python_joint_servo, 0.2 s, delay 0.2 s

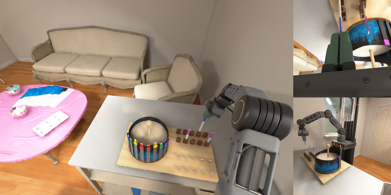R joints 15 41 81 21 64 64, 582 -76 988, 1 33 -94, -100 -1 -1, 1. Torso joints 538. Base. Camera 23 180 1574, 74 12 -66, 16 -99 0
arm.servo_j([0.259, 0.721, 1.407, 0.362, 1.123, 1.125])
arm.gripper.move(0.001)
torso.move(0.538)
base.move(0.000, 0.000, 0.000)

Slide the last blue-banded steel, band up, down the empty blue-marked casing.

arm.servo_j([0.190, 0.507, 1.649, 0.335, 1.147, 0.956])
arm.gripper.move(0.000)
